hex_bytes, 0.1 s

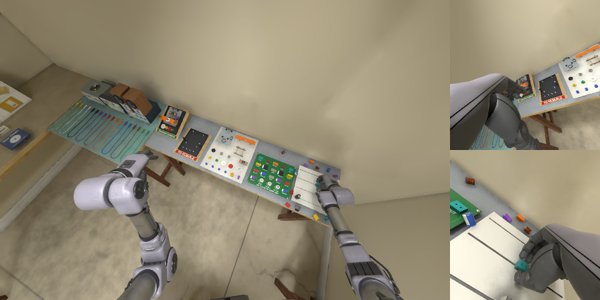R 560 900 203, 0 100 -1, 41 1 91, 24, tips 15 28 124, 22 67 125, 5 66 125, -11 40 66, -27 38 59. L -290 556 178, -7 100 6, -5 6 -100, 96, tips 15 12 123, 26 -105 124, 5 -106 125, -16 -106 122, -40 -102 103. Base. Head -6 64. Camera 930, 0 90 43, 100 0 0

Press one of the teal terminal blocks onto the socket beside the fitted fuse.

800800800800800800D437FF83E8008007CD8008007DA800800800800800800800800800800800800800000800800800800800800800800800800800800800800800800800800800800
